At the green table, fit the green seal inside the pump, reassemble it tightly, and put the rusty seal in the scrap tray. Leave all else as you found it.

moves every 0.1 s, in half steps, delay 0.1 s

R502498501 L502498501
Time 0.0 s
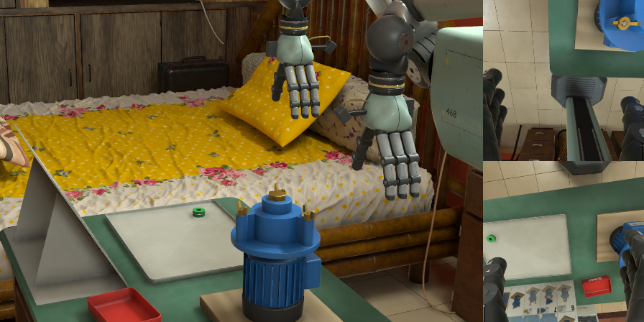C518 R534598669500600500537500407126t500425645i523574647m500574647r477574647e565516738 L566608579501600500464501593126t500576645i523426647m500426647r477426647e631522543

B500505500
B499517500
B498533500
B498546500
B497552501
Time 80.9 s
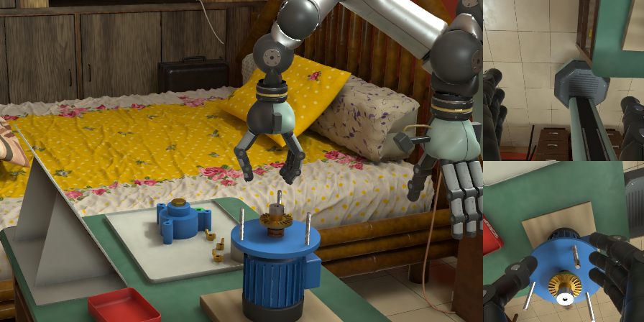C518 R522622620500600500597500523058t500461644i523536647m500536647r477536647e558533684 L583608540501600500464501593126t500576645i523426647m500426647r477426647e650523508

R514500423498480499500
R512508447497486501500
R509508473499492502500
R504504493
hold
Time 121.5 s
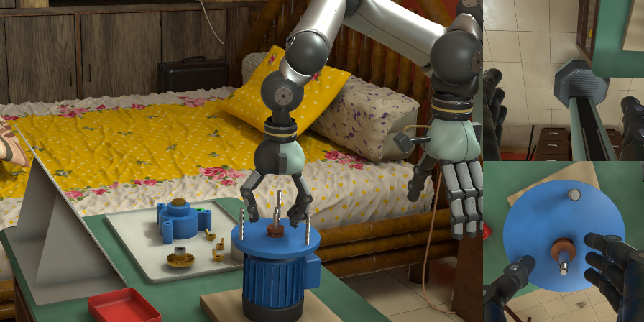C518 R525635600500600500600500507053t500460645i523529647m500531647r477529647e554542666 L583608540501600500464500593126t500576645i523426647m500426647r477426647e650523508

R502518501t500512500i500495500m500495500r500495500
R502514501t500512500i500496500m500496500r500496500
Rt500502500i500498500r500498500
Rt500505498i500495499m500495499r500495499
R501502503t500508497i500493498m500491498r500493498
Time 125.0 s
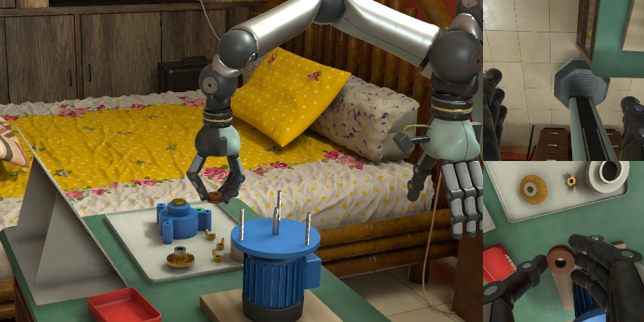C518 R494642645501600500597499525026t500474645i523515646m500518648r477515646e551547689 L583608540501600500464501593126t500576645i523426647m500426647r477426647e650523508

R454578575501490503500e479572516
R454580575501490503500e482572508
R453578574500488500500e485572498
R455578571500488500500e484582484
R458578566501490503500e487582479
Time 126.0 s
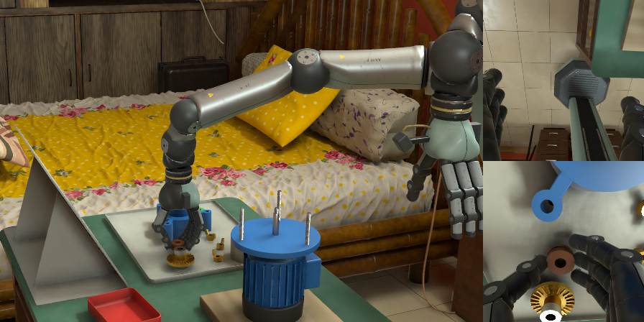C518 R473683676500600500592500539026t500474645i523515646m500518648r477515646e544585687 L583608540501600500464501593126t500576645i523426647m500426647r477426647e650523508

hold
hold
hold
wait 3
R505498499
hold
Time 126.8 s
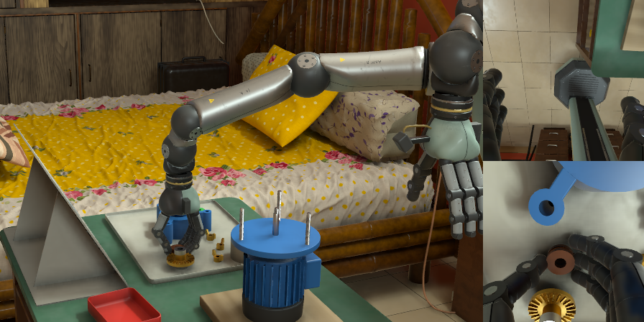C518 R473686675500600500592500540026t500474645i523515646m500518648r477515646e544587687 L583608540501600500464501593126t500576645i523426647m500426647r477426647e650523508

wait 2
Rt500501500m500498499
Rt500501500m500499500
Rt500499500i500501500m500501500r500501500
Rm500501500
Rt500498500i500502500m500502500r500502500
Rt500498500i500502500r500502500
Rt500495500i500506500m500506500r500506500
Rt500492500i500512500m500513499r500512500
Rt500490499i500515500m500518498r500515500
Rt500489499i500516500m500516498r500516500
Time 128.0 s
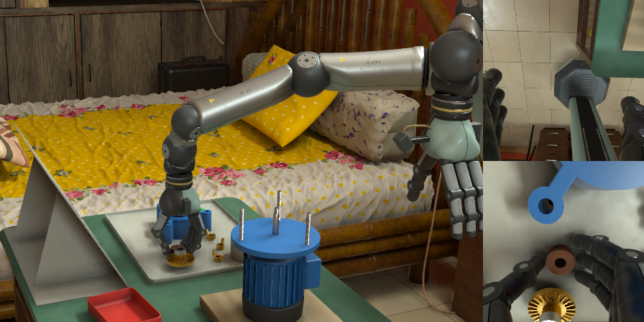C518 R474686675500600500592500540038t500469645i523521646m500524647r477521646e544587687 L583608540501600500464501593126t500576645i523426647m500426647r477426647e650523508

Rt500488500i500514500m500511500r500514500
Rt500488500i500512500m500508500r500512500
Rt500492500
Rt500497500m500503500
R504484500
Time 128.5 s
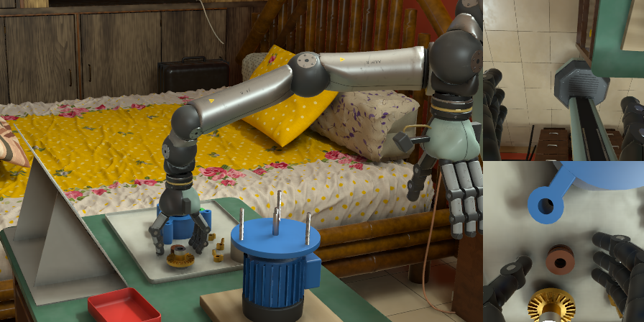C518 R474686675500600500592500540070t500454645i523541647m500541646r477541647e544587687 L583608540501600500464501593126t500576645i523426647m500426647r477426647e650523508

R504462500t500502500
R505436503t500503500
R507410511
R510406536
R516424572
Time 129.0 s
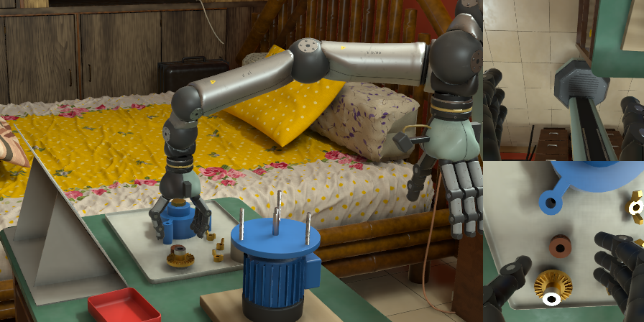C518 R474673676499600500592501540070t500455645i523542647m500543646r477542647e544578692 L583608540501600500464501593126t500576645i523426647m500426647r477426647e650523508

R522452603499502497500
R524480618
R524494622
R525498625
R525502621
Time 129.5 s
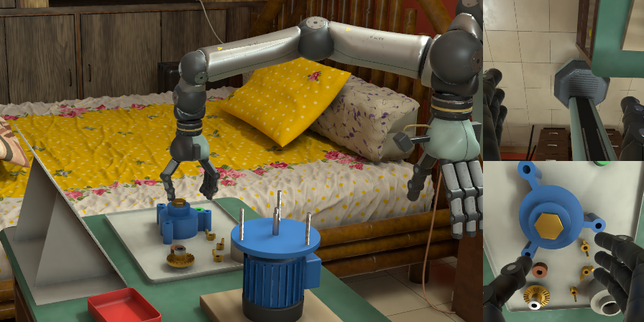C518 R478662703500600500592500539070t500456645i523542647m500543646r477542647e550570711 L583607540501600500464501593126t500576645i523426647m500426647r477426647e650523508

R525512621
R521536600
R516566569
R511576541
R504562514e488554484
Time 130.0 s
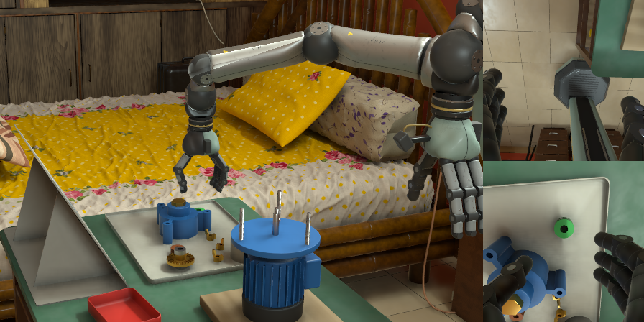C518 R483670731500600499592500539070t500456645i523542647m500543646r477542647e554576721 L583607541501600500464501593126t500576645i523426647m500426647r477426647e650523508

R503538502e491542483
R505514499e495520493
Re498506496
hold
hold
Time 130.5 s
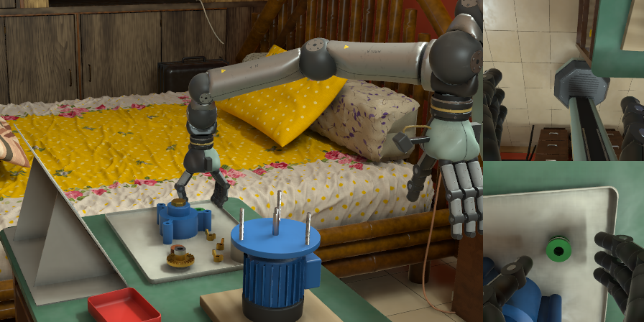C518 R483680734500600500592500539070t500456645i523542647m500543646r477542647e553584719 L583608540501600500464501593126t500576645i523426647m500426647r477426647e650523508

hold
hold
R502496497
hold
hold
hold
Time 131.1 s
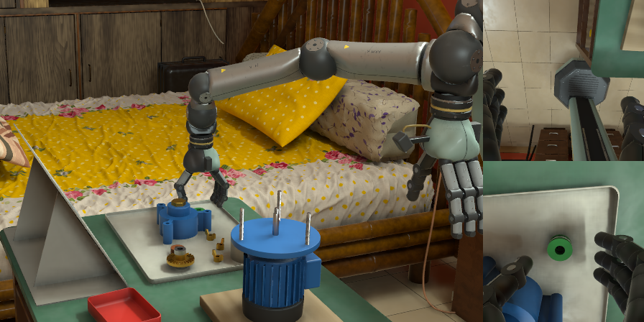C518 R483680733500600500592500539070t500456645i523542647m500543646r477542647e553584719 L583607540501600500464501593126t500576645i523426647m500426647r477426647e650523508

R500504500t500503500i500496500m500496500r500496500
R497510501500498500500t500507500i500493500m500493500r500493500
R496516500t500510500i500490500m500490500r500490500
R497520498t500512500i500489500m500489500r500489500
R499518497t500512500i500488500m500488500r500488500
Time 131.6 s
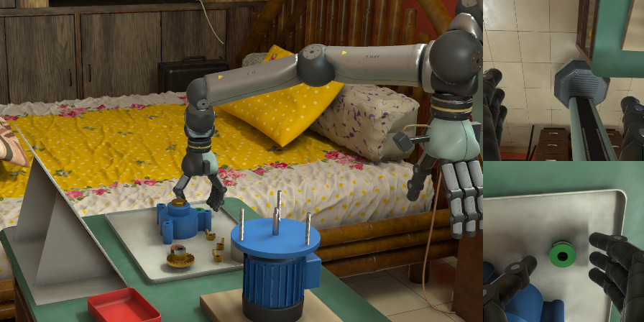C518 R482683734500600499592500540056t500462645i523535647m500535647r477535647e552587715 L583607540501600500464501593126t500576645i523426647m500426647r477426647e650523508

R504512500t500512500i500488500m500488500r500488500
R504506500t500512500i500490500m500489500r500490500
Rt500504499i500498500m500498500r500498500
Rt500509498i500496499m500496499r500496499
Rt500513496i500494498m500494498r500494498
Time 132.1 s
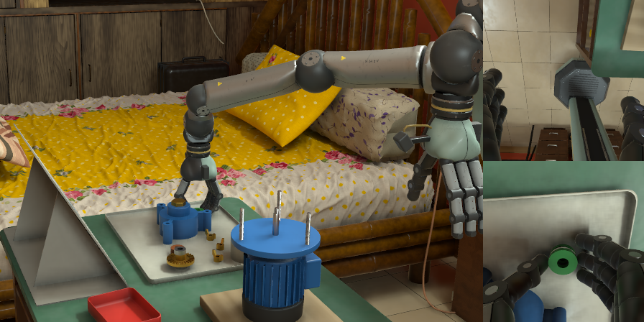C518 R481686734500600499592500540031t500475645i523522647m500523647r477522647e551590713 L583607540501600500464501593126t500576645i523426647m500426647r477426647e650523508

Rt500513496i500493498m500493498
R505496499m500492498r500495499
R505486499i500497500m500490498r500497500
R505476499i500498500m500488498
R505468499t500508498m500487497r500498500
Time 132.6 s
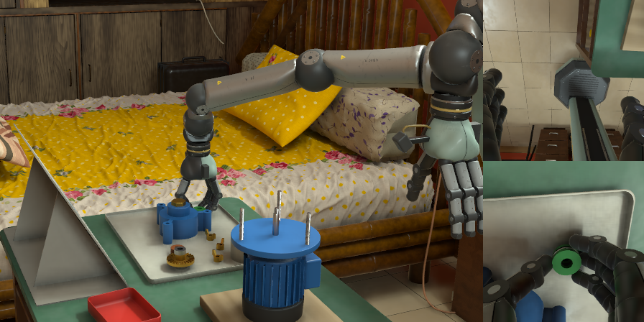C518 R481685734500600499592500540027t500480643i523515645m500525647r477515645e551589713 L583608540501600500464501593126t500576645i523426647m500426647r477426647e650523508

R505466499t500508498i500498500
R505478499
R504490498m500486496r500499500
Rt500507498m500489497
Rt500505499i500501500r500501500
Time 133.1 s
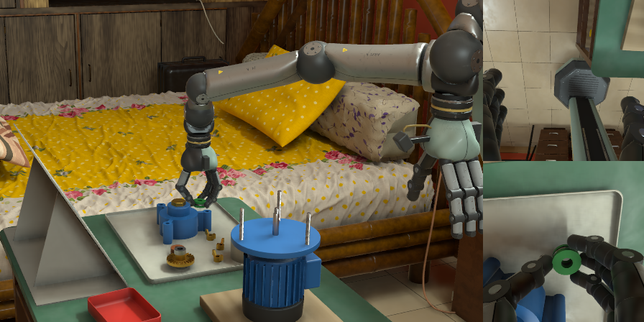C518 R481680734500600499592500540027t500480644i523513645m500525647r477514645e552585715 L583607540501600500464501593126t500576645i523426647m500426647r477426647e650523508

Rt500504500i500502501m500490498
Rt500503500i500503501m500491498r500502501
Rt500502500m500492498r500502501
R507496500t500502499i500502500m500493498r500503501
Rt500502499i500502500
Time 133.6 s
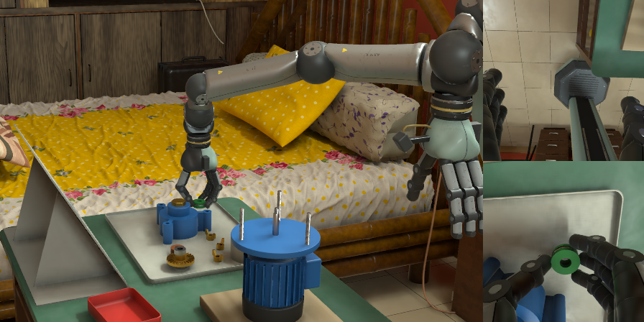C518 R481680734500600500592500540028t500478645i523515646m500524647r477515646e551585715 L583607540501600500464501593126t500576645i523426647m500426647r477426647e650523508

Rt500501499
Ri500502501m500494499
Rt500505499i500499500m500492498r500499500
R505486496t500509498i500498500m500491498r500498500
R506464490500502500500t500512496i500496499m500490497r500496499
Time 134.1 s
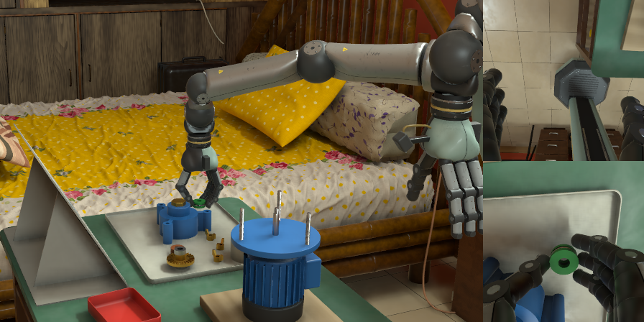C518 R482679734500600500592500540028t500477645i523517646m500523647r477517646e552585716 L583607540501600500464501593126t500576645i523426647m500426647r477426647e650523508

R513446470500504500500t500510497r500497499
R524432442500504500500t500507498i500499500m500491498r500499500
R532430417500506500500t500504499i500501500m500492498r500501500
R537436396500508500500t500502499i500502500r500502500
R536444389500508500500t500502500i500502501m500493499r500503501e509462508
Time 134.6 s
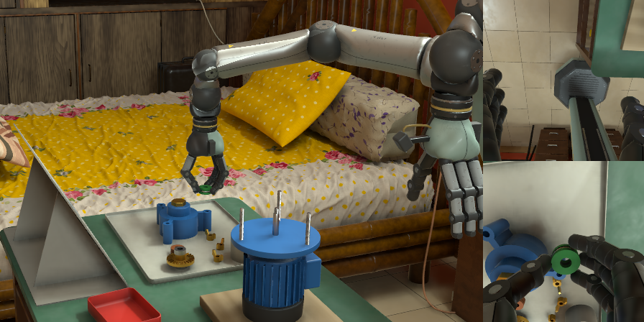C518 R486664720500600500593501536028t500479645i523515646m500524647r477515645e557575726 L583607541501600500464501593126t500576645i523426647m500426647r477426647e650523508

R534448388500508500500t500502500i500502501e503458495
R536446387498508499500m500493498e495456481
R538446386498508499500m500494498e491452472
R539446389498508499500t500503499e488456465
R538446390498508499500i500501500m500495499e485452454
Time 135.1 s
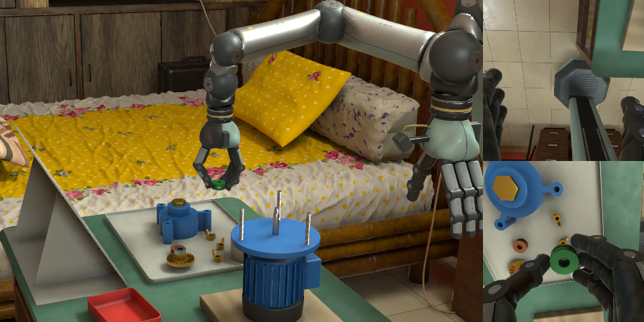C518 R496650689499600500596501529028t500477646i523517646m500523647r477517646e559563725 L583607540501600500464501593126t500576645i523426647m500426647r477426647e650523508

R535444387500508500500t500503499r500501500e484452447
R536444385500508500500e486450441
R536446389498510499500t500502499m500495499e488452437
R536446389498510499500e493444432
R538446390498508499500m500496499e494450427
